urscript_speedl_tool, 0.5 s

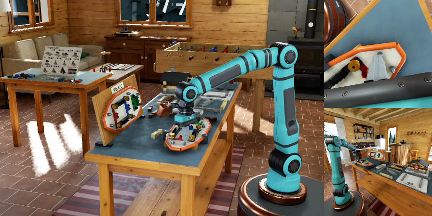R 111 664 1744, 0 100 0, -67 0 -74, 0. Base. Camera 735, 0 28 96, 100 0 0

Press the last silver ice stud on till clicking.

speedl(in_tool([0.000, -0.001, 0.023, 0.00, 0.01, 0.00]), a=5)
rq_move(255)
set_base([0.000, 0.000, 0.000])
